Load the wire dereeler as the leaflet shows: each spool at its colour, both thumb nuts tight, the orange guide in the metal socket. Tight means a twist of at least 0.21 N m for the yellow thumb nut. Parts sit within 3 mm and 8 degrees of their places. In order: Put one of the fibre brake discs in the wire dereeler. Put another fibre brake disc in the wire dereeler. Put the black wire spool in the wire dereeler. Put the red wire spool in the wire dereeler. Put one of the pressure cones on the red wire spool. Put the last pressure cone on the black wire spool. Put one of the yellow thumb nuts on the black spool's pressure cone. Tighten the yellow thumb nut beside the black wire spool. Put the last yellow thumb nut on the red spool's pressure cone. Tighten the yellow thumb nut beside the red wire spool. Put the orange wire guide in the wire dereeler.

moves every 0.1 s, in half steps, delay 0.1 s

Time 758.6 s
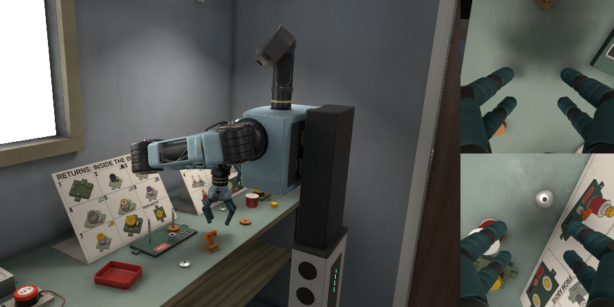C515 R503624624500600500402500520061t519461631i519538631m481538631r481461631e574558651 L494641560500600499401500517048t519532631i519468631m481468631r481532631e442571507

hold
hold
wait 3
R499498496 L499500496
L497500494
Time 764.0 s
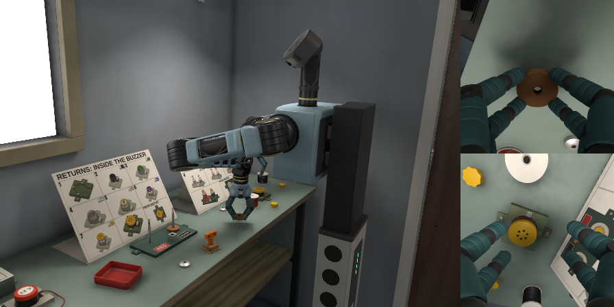C515 R529624650500600500402500521061t519461631i519538631m481538631r481461631e600558677 L509644579501600500400501496024t519520630i519480630m481480630r481521630e464571517

L384454429500448500500e489452372
L382456427500448500500
L382456427498448500500
L382456427498450500500
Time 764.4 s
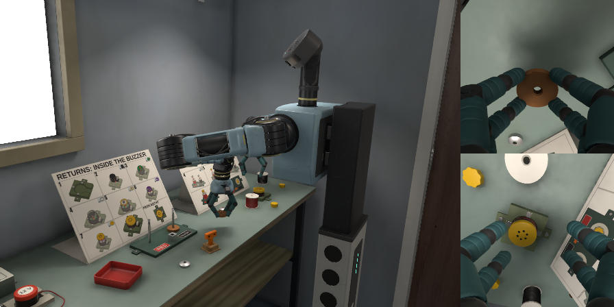C515 R529624650500600500402500521061t519461631i519538631m481538631r481461631e600558677 L491637568501600501405501468024t519520630i519480630m481480630r481521630e463564497

L382456427498450500500
L384456427498450502500
L384456427498448502500
L384456427498448502500
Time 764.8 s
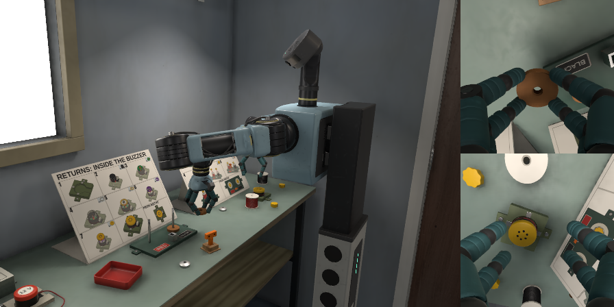C515 R529624650500600500402500521061t519461631i519538631m481538631r481461631e600558677 L473631558501600500417501444024t519520630i519480630m481480630r481521630e467560481

L382458427500448500500
L382458427500450500500
L384462427500450500500
L387470430498450500500
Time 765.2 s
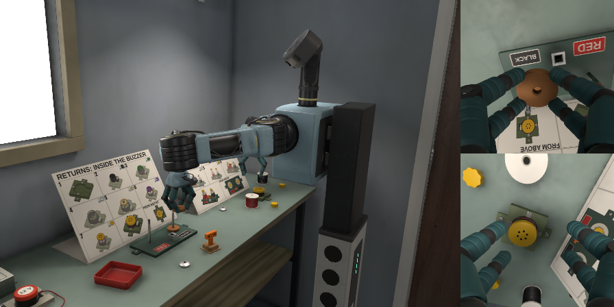C515 R529624650500600500402500521061t519461631i519538631m481538631r481461631e600558677 L454624547501600501436501423024t519520630i519480630m481480630r481521630e472557472

L394482435498448502500e509488484
L414504447498448502500
L439520461498452502500
L467524476498464502500
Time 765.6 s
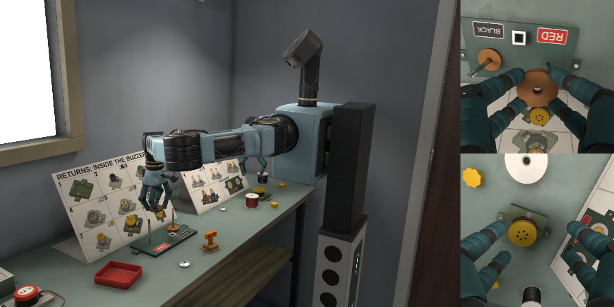C515 R529624650500600500402500521061t519461631i519538631m481538631r481461631e600558677 L438622537501600500459501409024t519520630i519480630m481480630r481521630e473556470

hold
hold
hold
L502500500
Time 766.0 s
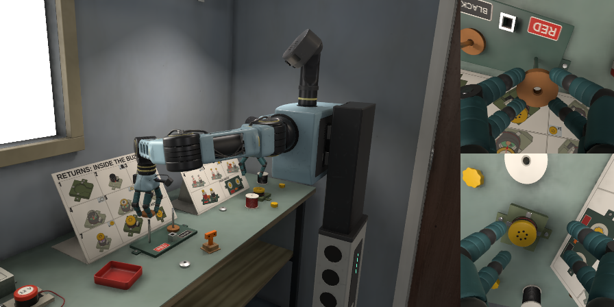C515 R529624650500600500402500521061t519461631i519538631m481538631r481461631e600558677 L435625535500600500470500405024t519520630i519480630m481480630r481521630e473556470

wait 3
L502498502
hold
L503498504
L502498502
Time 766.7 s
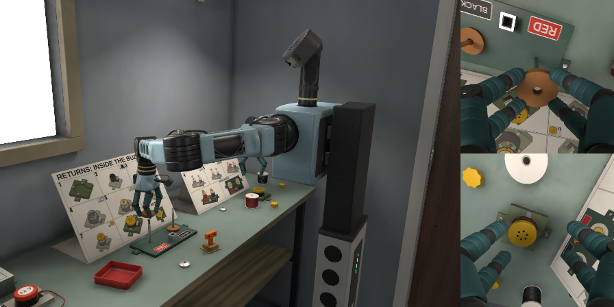C515 R529624650500600500402500521061t519461631i519538631m481538631r481461631e600558677 L435625535500600500470500405024t519520630i519480630m481480630r481521630e473556470

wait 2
L504510499i501514495m501516494r501484494
L506522501i501514495m501516494r501484494
L506528501i501514495m501516494r501484494
L504530501i501514495m501516494r501484495
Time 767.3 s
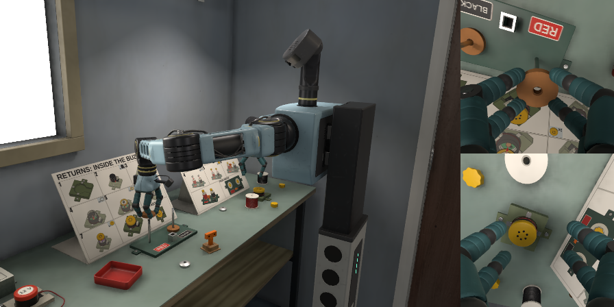C515 R529624650500600500402500521061t519461631i519538631m481538631r481461631e600558677 L436627535500600500470500404024t519520630i519480630m481480630r481521630e473557470

L502532500i501514495m501516494r501484495
L502540500i501514495m501516494r501484495
L502554498i501514495m501516494r501484494
L502570498t499491497i501513495m501516494r501484494
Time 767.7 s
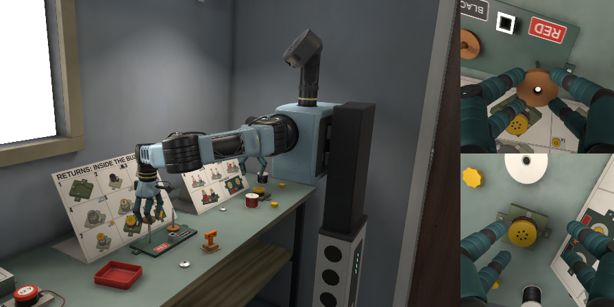C515 R529624650500600500402500521061t519461631i519538631m481538631r481461631e600558677 L436632536500600500470500405024t519520630i519480630m481480630r481521630e473559471

L502582500i502513495m501516494r501484494
L502584500i502513495m502516494r502484494
L502572500i502513495m502516494r502484494
L502556500i502513496m502516494r502484495
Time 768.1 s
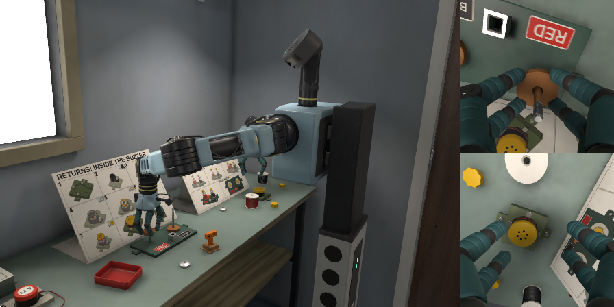C515 R529624650500600500402500521061t519461631i519538631m481538631r481461631e600558677 L436645535500600499470500404024t519520630i519480630m481480630r481520630e471562474

L502534500i502513496m502516494r502484495
Li502513496m502516494r502484495
Li502514495m502516494r502484494
Li502514495m502516494r502484494
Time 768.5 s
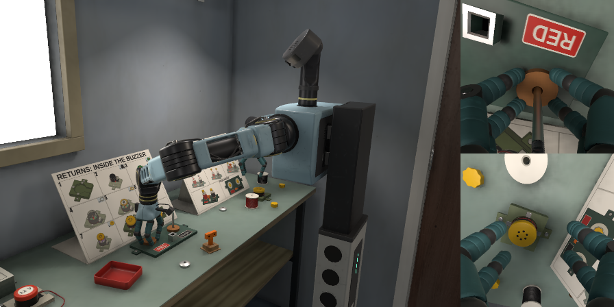C515 R529624650500600500402500521061t519461631i519538631m481538631r481461631e600558677 L436650535500600500470500404024t519520630i519480630m481480630r481520630e471564475

Li502514495m502516494r502484494
Li502513496m502516494r502484494
R503500504500502500500 Lt499494498i501510497m501512496r501488496
R509502523500514500500 Lt500498499i500503499m500504499r500496499
R515504548500528500500 L502498500t500501500i500499500m500499500r500501500
R523506579500540500500 L502496500t500503500i500497500m500497500r500503500
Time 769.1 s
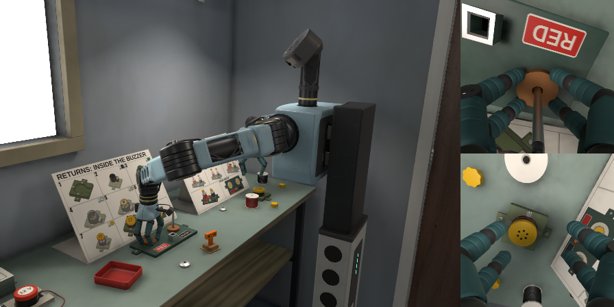C515 R529624652500600500403500524061t519461631i519538631m481538631r481461631e602558677 L436650535500600500470500404025t519521630i519479630m481479630r481521630e471564475

R530508604500546500500 L502492500t500505500i500495500m500495500r500505500
R539510625500548500500 L502476500t499507501i500494501m500493501r500507501
R543510636502550500500 L502454500t499507501i500493501m500494501
R544510640502550500500 L502424500t499504501i500496501
